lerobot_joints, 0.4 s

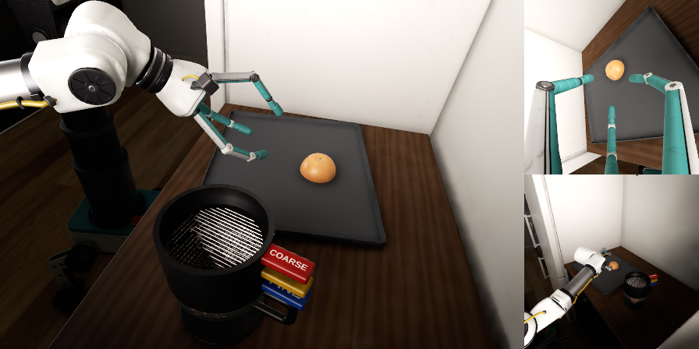R joints -17 51 11 118 -117 47 -13, 521 -282 124, 72 33 -61, -55 -26 -79, 79, tips 0 -46 200, 39 23 200, -40 23 200. Torso joints 425. Base. Camera 541 -793 440, -2 77 -63, 100 7 5
{"j1.pos": -16.9, "j2.pos": 51.1, "j3.pos": 11.0, "j4.pos": 118.1, "j5.pos": -117.2, "j6.pos": 46.8, "j7.pos": -13.1, "grip.pos": 45, "thumb_x.pos": 0.0, "thumb_y.pos": -45.9, "thumb_z.pos": 199.6, "index_x.pos": 39.2, "index_y.pos": 22.8, "index_z.pos": 199.5, "middle_x.pos": -39.6, "middle_y.pos": 23.0, "middle_z.pos": 199.5, "t1.pos": 424.9, "forward.pos": 0.0, "left.pos": 0.0, "turn_left.pos": 0.0}

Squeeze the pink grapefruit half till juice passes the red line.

{"j1.pos": 16.3, "j2.pos": 49.1, "j3.pos": -10.2, "j4.pos": 108.6, "j5.pos": -124.6, "j6.pos": 77.7, "j7.pos": -3.0, "grip.pos": 45, "thumb_x.pos": 0.0, "thumb_y.pos": -45.4, "thumb_z.pos": 199.6, "index_x.pos": 40.0, "index_y.pos": 22.7, "index_z.pos": 199.5, "middle_x.pos": -39.3, "middle_y.pos": 22.9, "middle_z.pos": 199.5, "t1.pos": 425.2, "forward.pos": 0.0, "left.pos": -0.2, "turn_left.pos": 0.0}
